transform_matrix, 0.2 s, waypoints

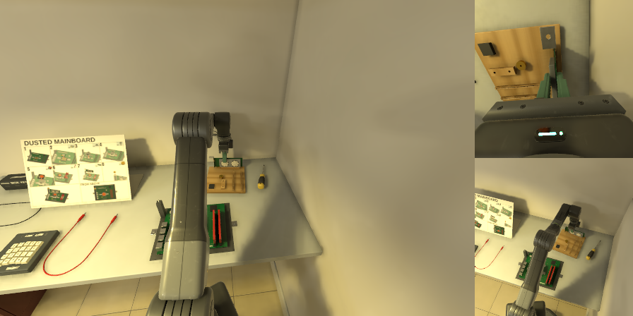R 658 -371 77, 0 0 -100, 88 -48 0, 12. Base. Camera -90 -44 651, 72 -39 -57, -48 -88 0
matrix: 0.479 0.878 -0.001 0.658 0.878 -0.479 0.004 -0.371 0.003 -0.003 -1.000 0.077; gripper: 0.012
base: 0.000 0.000 0.000

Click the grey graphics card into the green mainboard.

matrix: 0.479 0.878 -0.001 0.657 0.878 -0.479 0.004 -0.370 0.003 -0.003 -1.000 0.090; gripper: 0.000
